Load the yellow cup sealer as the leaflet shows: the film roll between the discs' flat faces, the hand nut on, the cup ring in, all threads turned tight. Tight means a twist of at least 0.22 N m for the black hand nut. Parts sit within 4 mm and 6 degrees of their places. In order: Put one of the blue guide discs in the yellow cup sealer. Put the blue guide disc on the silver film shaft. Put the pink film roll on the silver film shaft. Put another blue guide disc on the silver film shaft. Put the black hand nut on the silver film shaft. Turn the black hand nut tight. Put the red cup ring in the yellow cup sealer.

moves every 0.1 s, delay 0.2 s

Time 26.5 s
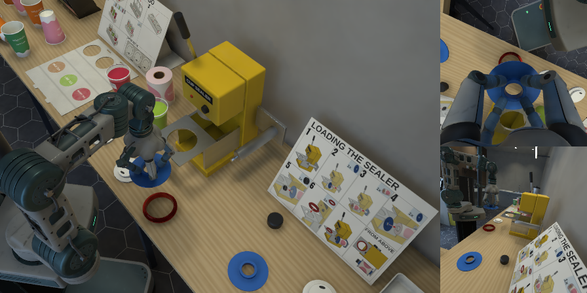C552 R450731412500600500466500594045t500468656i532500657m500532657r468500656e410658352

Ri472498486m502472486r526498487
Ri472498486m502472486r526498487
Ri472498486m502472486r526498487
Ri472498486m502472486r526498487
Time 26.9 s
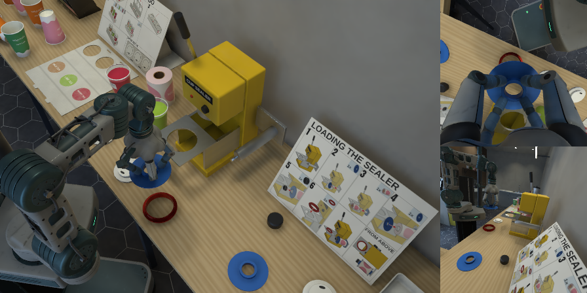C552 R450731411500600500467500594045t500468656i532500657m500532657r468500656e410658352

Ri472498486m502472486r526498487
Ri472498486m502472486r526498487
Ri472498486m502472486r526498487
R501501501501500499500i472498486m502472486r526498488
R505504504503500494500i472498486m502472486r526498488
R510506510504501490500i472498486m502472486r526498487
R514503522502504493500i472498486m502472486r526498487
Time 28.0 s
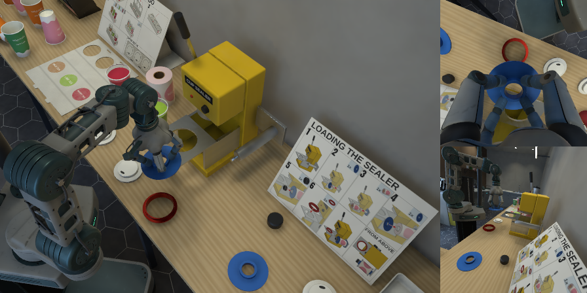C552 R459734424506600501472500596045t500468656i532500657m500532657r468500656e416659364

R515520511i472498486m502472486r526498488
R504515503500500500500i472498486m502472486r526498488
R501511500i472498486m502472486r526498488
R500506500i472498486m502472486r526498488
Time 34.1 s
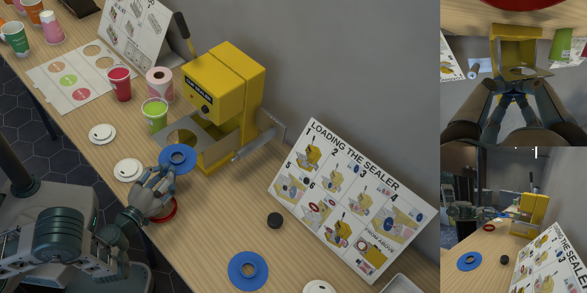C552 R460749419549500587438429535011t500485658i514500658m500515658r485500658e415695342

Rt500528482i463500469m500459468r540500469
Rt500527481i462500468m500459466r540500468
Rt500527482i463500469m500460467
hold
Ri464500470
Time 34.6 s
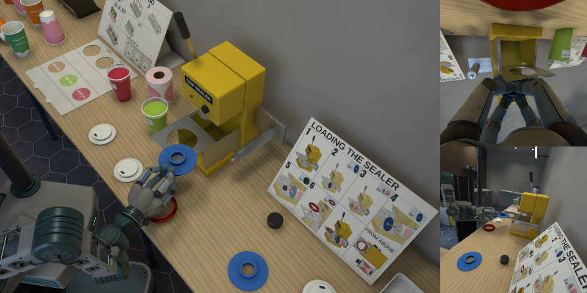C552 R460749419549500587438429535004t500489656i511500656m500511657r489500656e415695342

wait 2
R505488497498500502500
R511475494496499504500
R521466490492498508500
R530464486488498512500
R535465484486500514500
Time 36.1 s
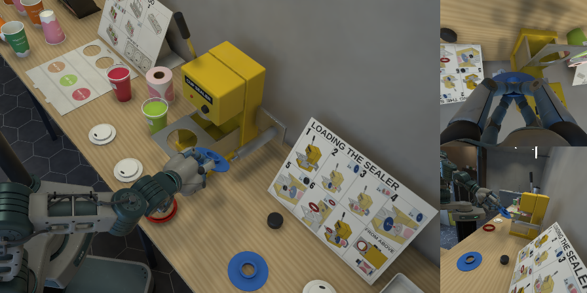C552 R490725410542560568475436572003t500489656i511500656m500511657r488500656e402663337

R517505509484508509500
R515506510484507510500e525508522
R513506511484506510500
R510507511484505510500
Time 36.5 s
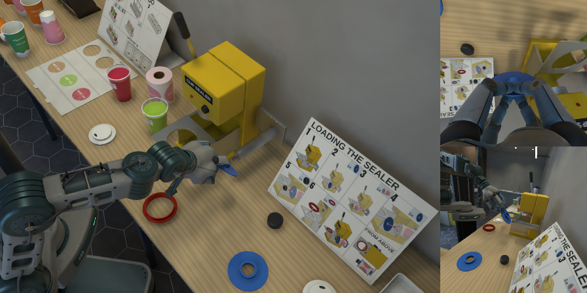C552 R497726413539579548492451587003t500489656i511500656m500511657r488500656e411665345

R508507512483503511500t500526482i465501471m501461467
R505508513483502512500
R503508514484501512500
R505508517485500511500
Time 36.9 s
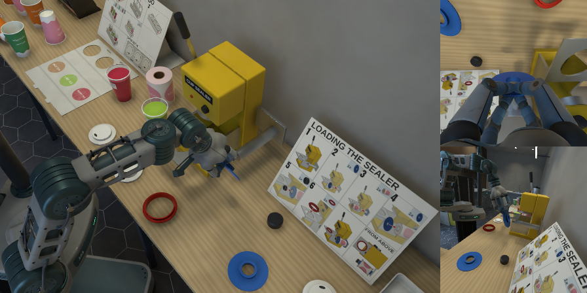C552 R500729417527593525504473596003t500489656i511500656m500511657r488500656e425669357

R508508519487499509500i465501472m501460467r539501468
R511507519492499506500i465501472m501460467r539501468
R512504515i465501472m501460467r539501468
R509502507i465501472m501460467r539501468
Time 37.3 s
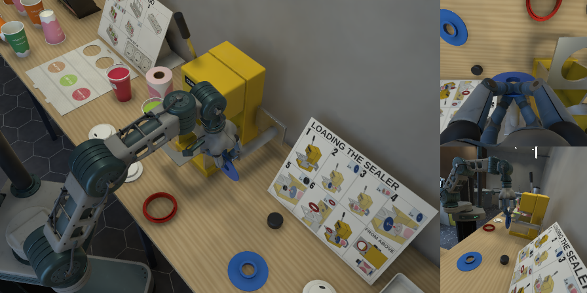C552 R503731423514599509507490599003t500489656i511500656m500511657r488500656e438674373

Ri465501472m501460467r539501468
Ri465501472m501460467r539501468
Ri465501472m501460467
Ri465501472m501460467
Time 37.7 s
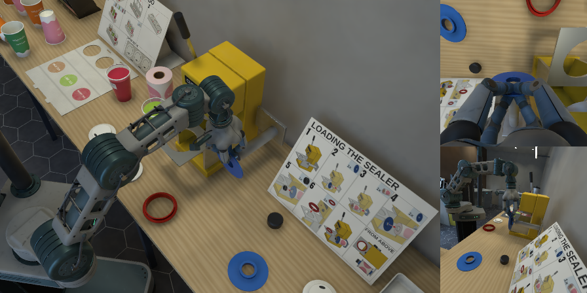C552 R505732425514599508507491599003t500489656i511500656m500511657r488500656e440675375

R503499503i465501472m502460467r539501467
R506498505i465501472m502460467r539501467
R508499507i465501472m502460466r539501467
R507500506i465501472m502460466r539501467
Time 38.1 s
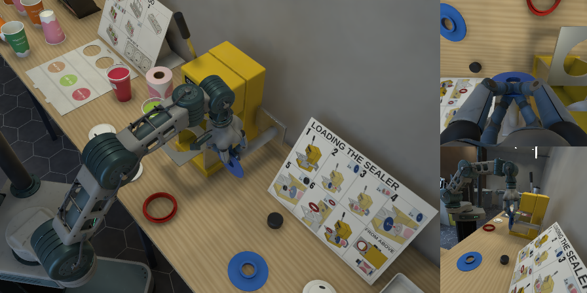C552 R507731426514599509506491599003t500489656i511500656m500511657r488500656e441675377

R507500506i465501472m502460466r539501467
R507500506i465501472m502460466r540501467
R508500507i465501472m502460466r540501467
R509500508i465501472m502460466r540501467
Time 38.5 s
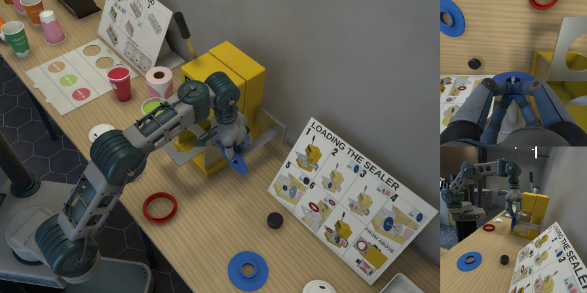C552 R510731429514599508506491599003t500489656i511500656m500511657r488500656e444677380

R510500508t501526483i465501473m502460467r540501467
R509500508t501526483i465501473m502460467r540501467
R506500505t501526483i465501473m502460467r540501467
R502500502t501526483i465501473m502460467r540501467
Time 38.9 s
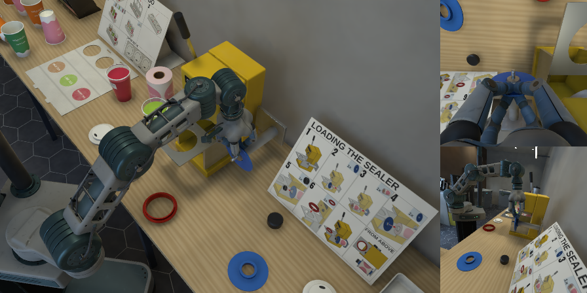C552 R514731432514599508506491599003t500489656i511500656m500511657r488500656e448679385

Rt501526483i465501473m502460467r540501467
Rt501526483i465501473m502460467r540501467
Rt501520488i473501481m502468477r532501477
R500500500500499500500t500507497i490500495m501488494r512500494
Rt500499500i501500500m500501500r499500500
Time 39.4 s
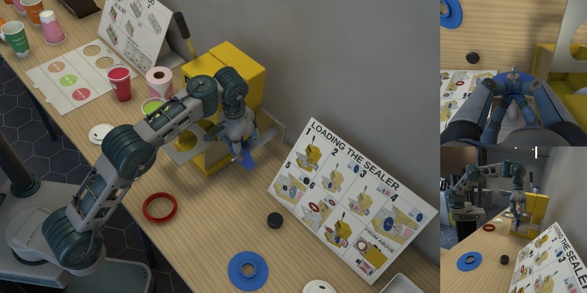C552 R514731433514599508506491599004t500489656i511500656m500512657r488500657e448679385

Rt500497500i503500500m500503500r497500500
R500499500t500495499i505500499m500504499r495500499
R500494499502500496500t500482500i518500500m500518499r483500499
R500487499505501492500t500474499i530500499m500530498r471500499
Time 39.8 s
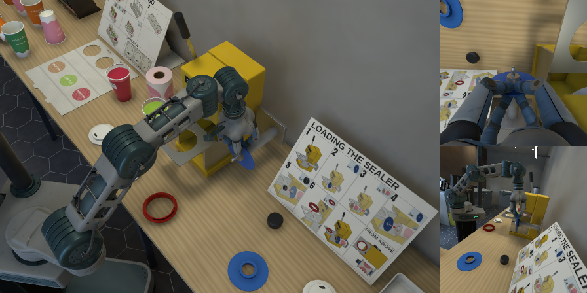C552 R514731433514599508506491599011t500485656i515500657m500515658r485500657e448679385

R498479498505501491500t500478500i523500500m500523499r477500500
R499477499505500491500t500489501i511500501m500512500r488500501
R500485501m500502501r498500501
R500494500501500498500t500501501
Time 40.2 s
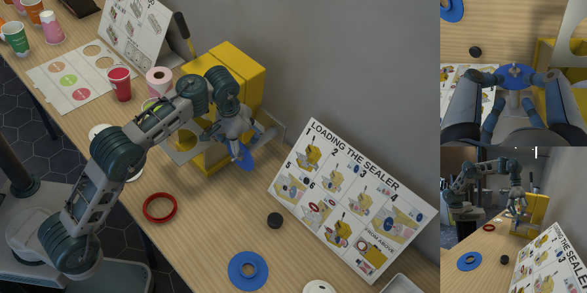C552 R514724433525596515505483599061t500460656i540500657m500540656r460500657e442674380

hold
Rm500499500
R497500498501501500500t500494500i506500500m500506500r494500500
R487500488504504501500t500481500i518500500m500518500r482500500
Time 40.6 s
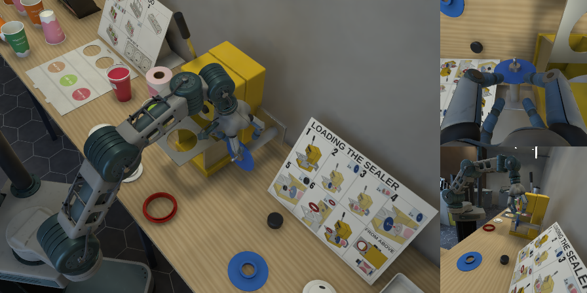C552 R514722433527595516504482598060t500461657i540500658m500540657r460500658e441673379

R474499478508508502500t500471500i529500500m500529500r471500500e477495462
R462497469511511503500t500468500i533500500m500533500r467500500
R455497468512512504500
R449500481512512506500i513500499r487500499
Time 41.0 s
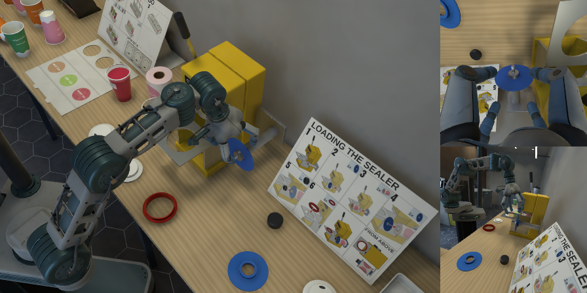C552 R505722425528594522515474595114t500432658i565500658m500566658r435500658e431671366

R446503496511511507500
R448505514508510507500
R451506528506508508500
R456507537504506508500
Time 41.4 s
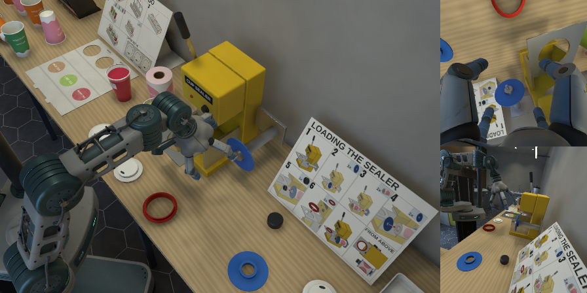C552 R483723423525592531533462586137t500422658i578500658m500578658r422500658e414664353

R460507541503504507500
R463507543502503506500
R465508545501503506500e503507524
R467508546501503506500
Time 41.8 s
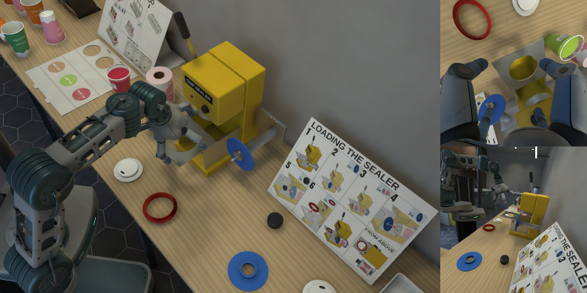C552 R466726439519592534543461581138t500422658i578500658m500578658r422500657e412664358

R468507546501503506500
R469507548501503506500
R471508549501504505500
R473508550501504505500
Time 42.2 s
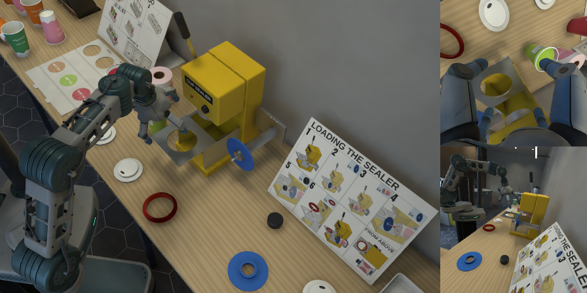C552 R452729459512593534551465579138t500422658i578500658m500578658r422500657e415667371

R475507551501505505500
R478508552501506505500
R480508553501506505500
R486508554502508505500e507520548
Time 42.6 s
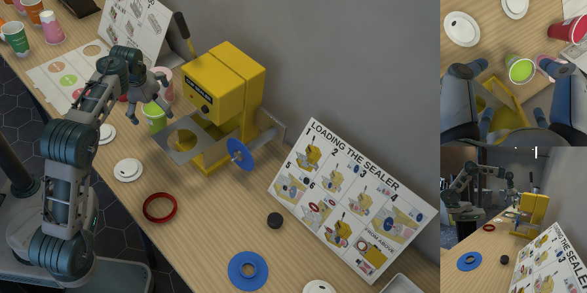C552 R441732481508594533559469574138t500422658i578500658m500578658r422500657e418672389

R492508555502510505500e507524551
R500508556501512504500
R506509556501513504500
R509512555502513504500
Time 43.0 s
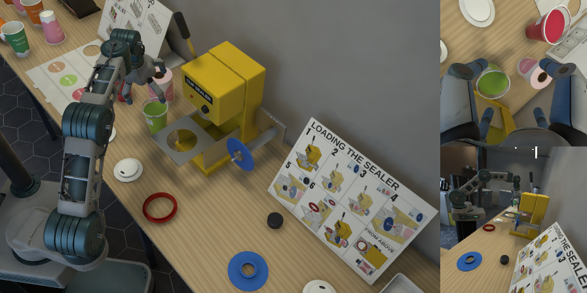C552 R437735504505594533572473565138t500422658i578500658m500578658r422500657e421681412

R510514549502512503500
R507518534502507501500
R505521519501503500500
R504514506
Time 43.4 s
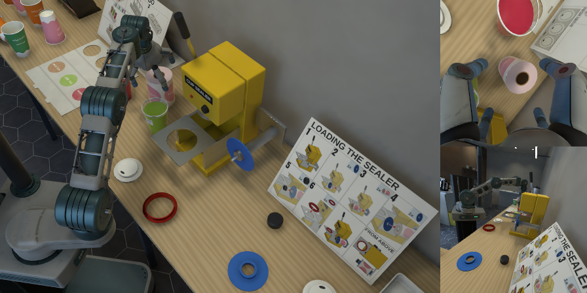C552 R440742524506594533582477552138t500422658i578500658m500578658r422500657e424690432

hold
hold
hold
hold
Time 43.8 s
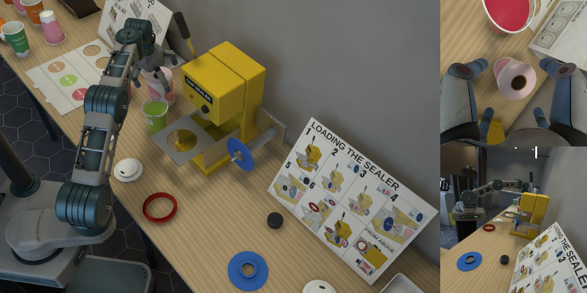C552 R440745526506594533583476551138t500422658i578500658m500578658r422500657e424692434

hold
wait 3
R502515505t500512500i488500500m500489500r512500500
R502530510
R502536512t500511500i488500500m500489500r512500500e501519510
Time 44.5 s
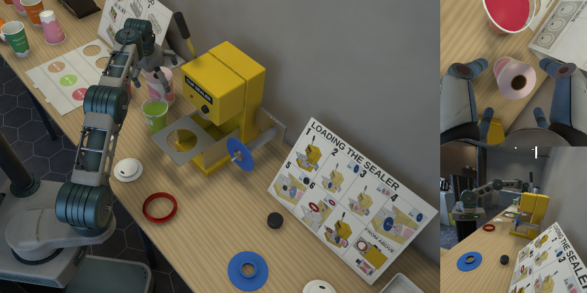C552 R441747527506594533582476551133t500424658i576500658m500577658r424500658e424692434

R501531511t500511500i489500500m500489500r512500500e501519510
R502523508t500512500i495500500m500489500r512500500
R502515505t500512500i502500500m500489500r512500500
R501509502t500505500m500489500r511500500
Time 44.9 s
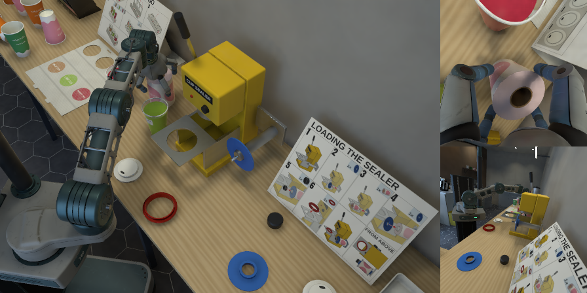C552 R442761531506594533582476551103t500441658i563500658m500562658r439500658e425700439

Rt500501500i498500500m500499500r501500500
Rt500513498i478500498m500482497r518500497
R500502501t500526495i459500493m500464492r535500491
R500501501t500534491i451500487m500452485r548500484
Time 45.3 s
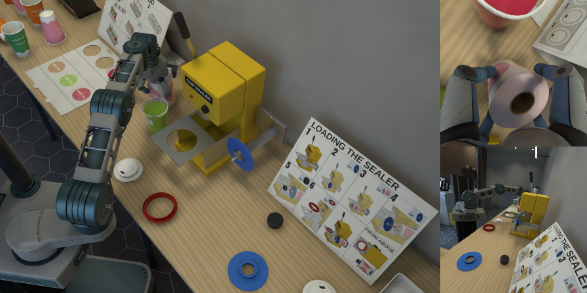C552 R442763532506594533582477551098t500442658i562500658m500559658r444500657e425700439

Ri454500487
hold
hold
hold
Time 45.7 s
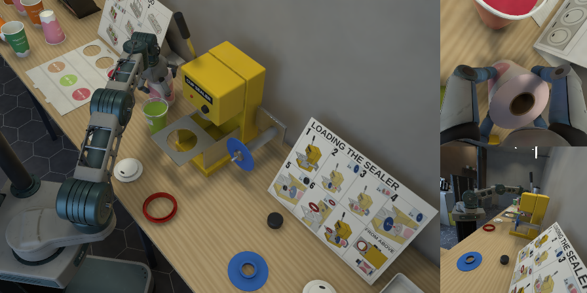C552 R442763532506595532583477552095t500444657i559500657m500557657r445500657e425700440

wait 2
R500490501502499499500
R500478500501498497500
R499468500500494493500
R497467498499490488500
R495468497498488485500
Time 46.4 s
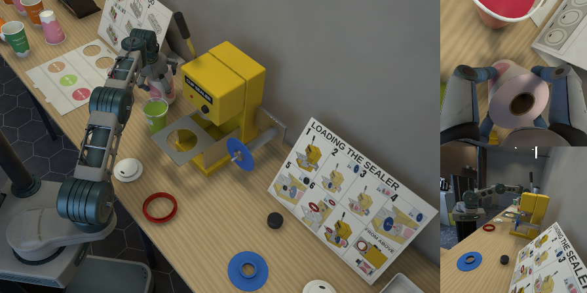C552 R442756532509594532579474555095t500444657i559500657m500557657r445500657e423697440

R495470496497488484500i455499487m499453485r547499484
R495471495496487485500i455499487m499453485r547499484
R496473494496487485500i455499487m498453485r547499484
R496473491497488484500i455499487m498453485r547499484
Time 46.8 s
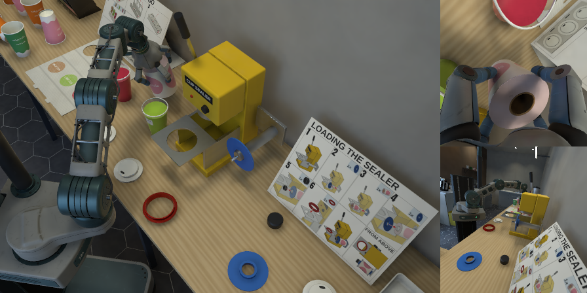C552 R441745531523592531561461570095t500444657i559500657m500557657r445500657e414689441

R496472486498488484500i455499487m498453485r547499484
R495470481499487485500i455499487m498453485r547499484
R496469476499486486500i455499487m498453485r547499484
R495468471499486486500i455499487m498453485r547498484
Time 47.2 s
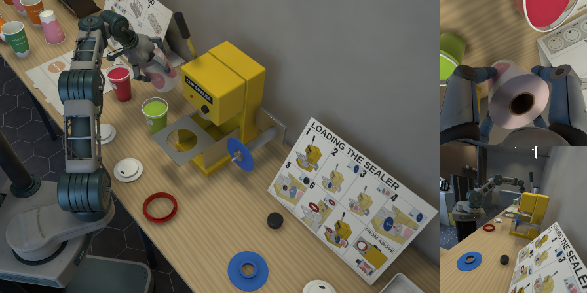C552 R440735526537587534537453580095t500444657i559500657m500557657r445500657e408679435

R495468468499486486500i455498487m498453485r547498484
R495468464500486486500i455498488m498453485r546498484
R495467461501486487500i455498488m498453485r546498484
R495466457501485488500i455498487m497453485r546498484
